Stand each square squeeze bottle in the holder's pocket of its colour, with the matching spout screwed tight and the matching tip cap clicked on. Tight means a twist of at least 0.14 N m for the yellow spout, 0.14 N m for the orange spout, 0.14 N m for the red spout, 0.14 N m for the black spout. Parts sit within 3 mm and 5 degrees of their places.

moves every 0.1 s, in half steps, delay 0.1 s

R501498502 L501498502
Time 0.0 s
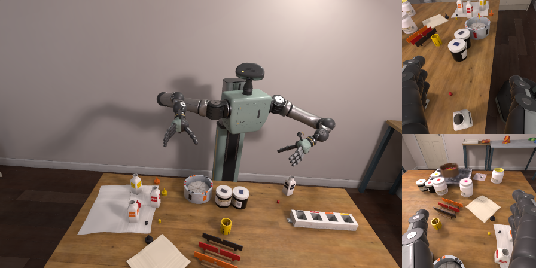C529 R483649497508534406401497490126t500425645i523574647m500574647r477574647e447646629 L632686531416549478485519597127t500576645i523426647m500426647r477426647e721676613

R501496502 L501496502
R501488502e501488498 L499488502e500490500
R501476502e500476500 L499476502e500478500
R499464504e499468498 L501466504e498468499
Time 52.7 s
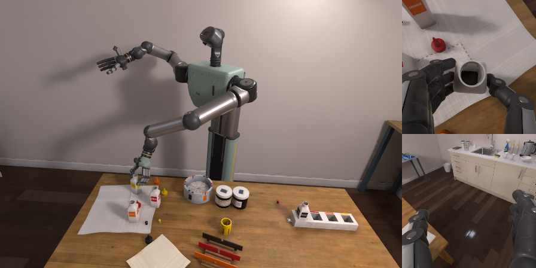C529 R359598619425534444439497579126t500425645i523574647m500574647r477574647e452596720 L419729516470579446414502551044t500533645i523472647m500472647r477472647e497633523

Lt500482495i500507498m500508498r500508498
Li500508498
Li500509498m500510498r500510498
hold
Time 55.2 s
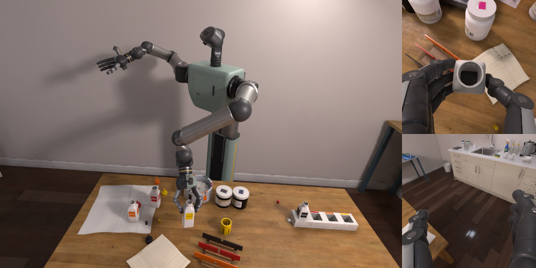C529 R359598619425534444439497579126t500425645i523574647m500574647r477574647e452596720 L499693431514576437403499477040t500529644i523472646m500472647r477472647e546596477

L629498447502476501500
L634498452500476500500
L636498461501476498500
L636498466501476498500
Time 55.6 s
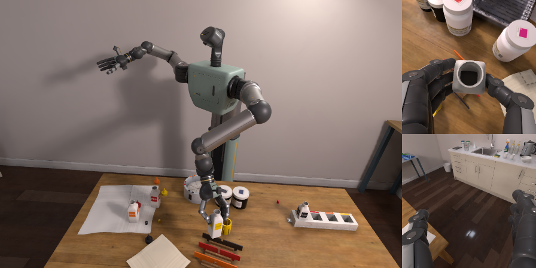C529 R359598619425534444439497579126t500425645i523574647m500574647r477574647e452596720 L528693419525577441408499460040t500529644i523472646m500472647r477472647e566595474

L637498472500478500500
L639498479502478501500
L639498485502476499500
L640498491501476498500
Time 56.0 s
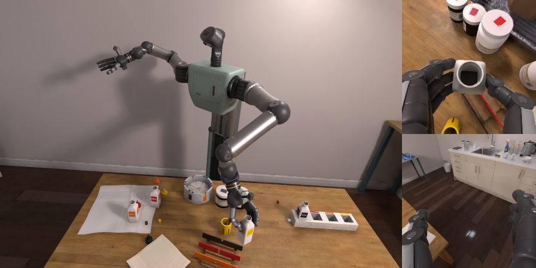C529 R359598619425534444439497579126t500425645i523574647m500574647r477574647e452596720 L558693413535578448417500445040t500529644i523472646m500472647r477472647e586596476

L640498498500476500500
L638498504502476501500
L640498510500476500500
L636498518500476500500e580522541
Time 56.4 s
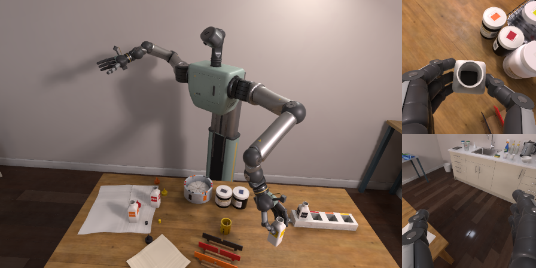C529 R359598619425534444439497579126t500425645i523574647m500574647r477574647e452596720 L589693412544578456428501430040t500529644i523472646m500472647r477472647e604598482

L638500526501474498500e574528546
L636504532501474498500e566522546
L634508542500476500500
L626512548500476500500
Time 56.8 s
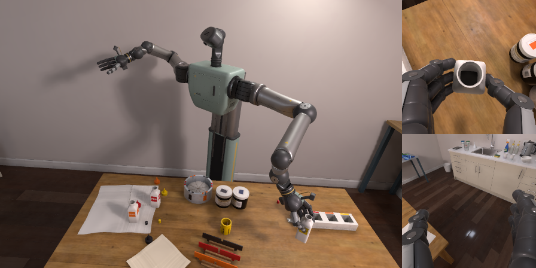C529 R359598618425534444439497579126t500425645i523574647m500574647r477574647e451596719 L619694418552578465443501418040t500529644i523472646m500472647r477472647e621603491

L627516557500476500500
L624518562500476500500
L620522569500478500500
L617526572500478500500
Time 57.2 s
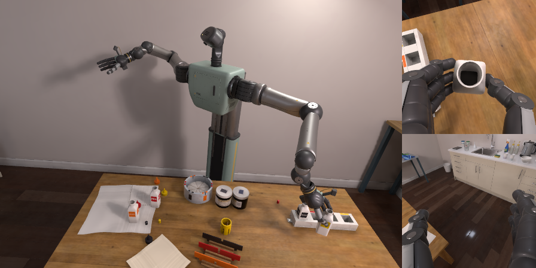C529 R359598619425534444439497579126t500425645i523574647m500574647r477574647e451596719 L647698430557579476459502409040t500529644i523472646m500472647r477472647e635607504

L616526574500478500500
L614528576500478500500e534508555
L611530577500478500500e529510552
L609528576500476500500e523508544
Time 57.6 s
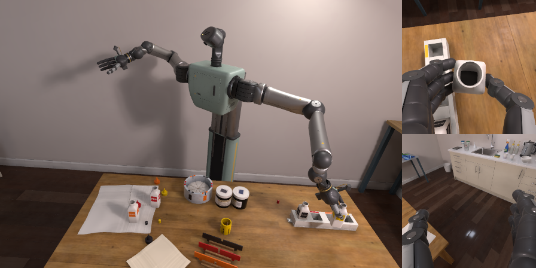C529 R359598619425534444439497579126t500425645i523574647m500574647r477574647e451596719 L673705447560579486475502403040t500529644i523472646m500472647r477472647e644609517

L607528576501478498500e518510538
L603530570500480500500
L584530557500482500500
L556528539498484499500
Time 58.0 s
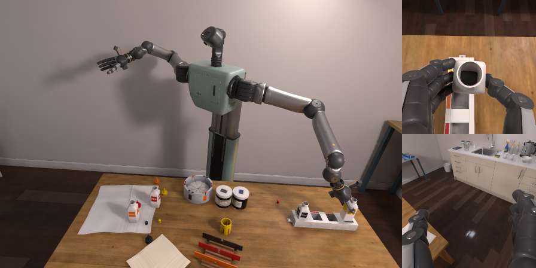C529 R359598619425534444439497579126t500425645i523574647m500574647r477574647e451596719 L696712462561579496491502400040t500529644i523472646m500472647r477472647e648611525

L524516517
L507504506
hold
hold
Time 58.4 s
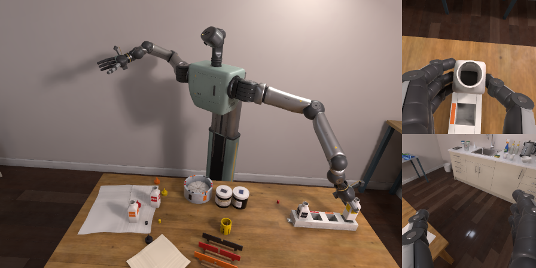C529 R359598619425534444439497579126t500425645i523574647m500574647r477574647e451596719 L702715466561579499496502400040t500529644i523472646m500472647r477472647e647612524

hold
hold
L497498503
L495500503
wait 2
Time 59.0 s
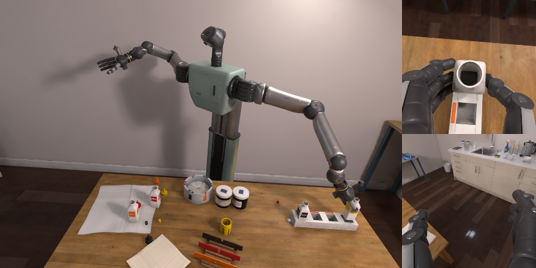C529 R359598619425534444439497579126t500425645i523574647m500574647r477574647e451596719 L701716466562579499496502400040t500529644i523472646m500472647r477472647e648612524

hold
L498500499502500501500
L498504499
L499508498504500501500e493508488
L499508496
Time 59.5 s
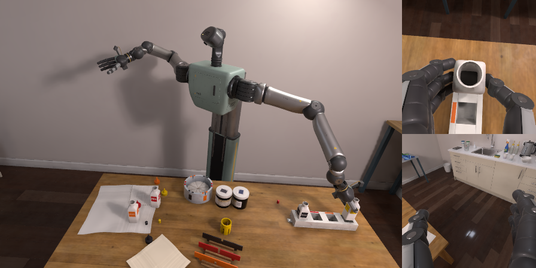C529 R359598619425534444439497579126t500425645i523574647m500574647r477574647e451596719 L701716466561579500496502400040t500529644i523472646m500472647r477472647e647612523

L499506498
L499506502
L499506502
L499508502
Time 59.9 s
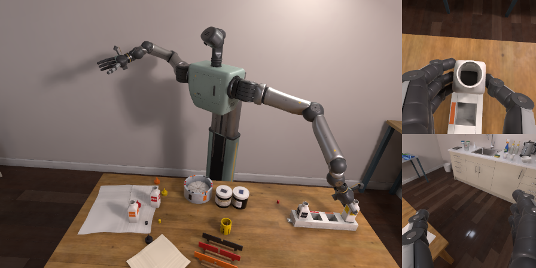C529 R359598619425534444439497579126t500425645i523574647m500574647r477574647e451596719 L701718465561579501496504400040t500529644i523472646m500472647r477472647e646613521

L498510499
L502506494498500499500e498512499
L507496490495502496500e510532530
L508496492e515556552
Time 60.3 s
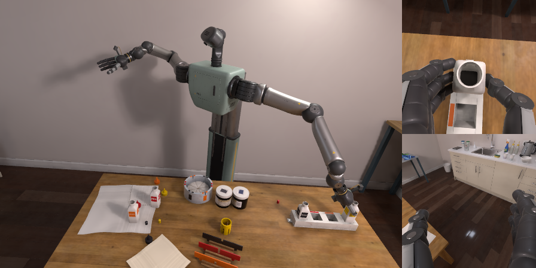C529 R359598619425534444439497579126t500425645i523574647m500574647r477574647e451596719 L701720465561579501496504400040t500529645i523472646m500472647r477472647e645614520

L502508501498500499500e507576556
L492522508501498502500e497582549
L492526508e492558527
L495518503e495526511
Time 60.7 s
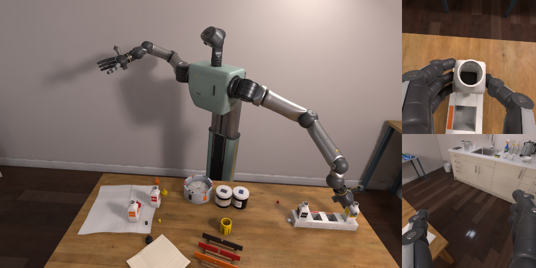C529 R359598619425534444439497579126t500425645i523574647m500574647r477574647e451596719 L701722465561579500496503400040t500529645i523472646m500472647r477472647e646629530

L498510501e497512503
L498508501500500500500e498510501
L497508503e496512501
L498510501e496510501
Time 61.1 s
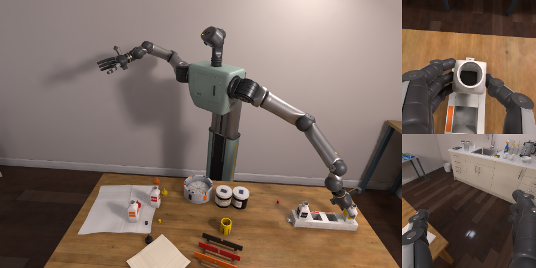C529 R359598619425534444439496579126t500425645i523574647m500574647r477574647e451596719 L701726465561579501496504400040t500529645i523472646m500472647r477472647e645633531

L498510501e496510501
L498510499e498510501
hold
L499498502500500500500
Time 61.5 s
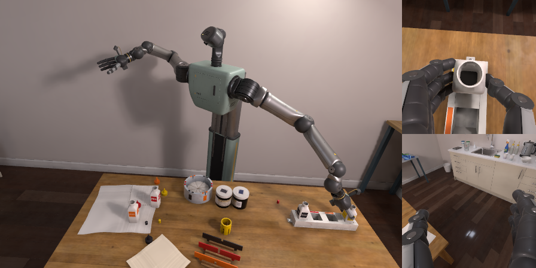C529 R359598619425534444439497579126t500425645i523574647m500574647r477574647e451596719 L701728465562579501497504400040t500529644i523472646m500472646r477472647e645635532

L500498500
L498500499
hold
hold
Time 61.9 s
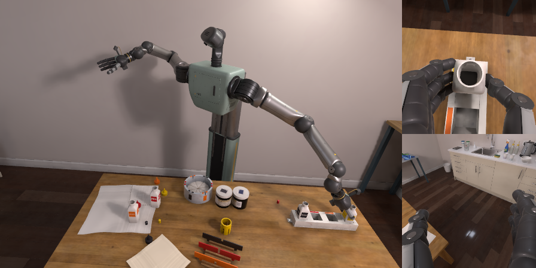C529 R359598619425534444439497579126t500425645i523574647m500574647r477574647e451596719 L701728465562579501496504400040t500529644i523472646m500472647r477472647e645635532

hold
Lt500487497i500507499m500508498r500509498
Lt500495499i500503499m500503499r500504499
Lt500501500i500499500m500499500r500499500
Le498506506
Lr500499500
Lt500501500i500499500m500499500
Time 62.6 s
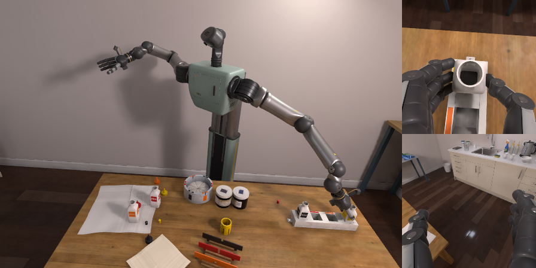C529 R359598619425534444439497579126t500425645i523574647m500574647r477574647e451596719 L701727465562579501496504400044t500531645i523470646m500470647r477471647e645636532

Lt500502500i500498500m500498500r500498500
Lt500506500i500494500m500494500r500493500
Lt500510500i500491500m500491500r500490500
Lt500510500i500491500m500491500r500491500
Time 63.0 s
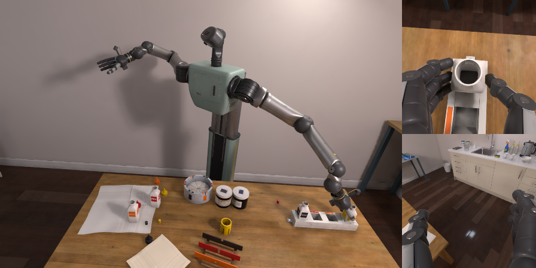C529 R359598619425534444439497579126t500425645i523574647m500574647r477574647e451596719 L701728465562579501496504400051t500535645i523466646m500467647r477466647e644636532

Lt500507500
Lt500503500
hold
hold
L498496501e500506506
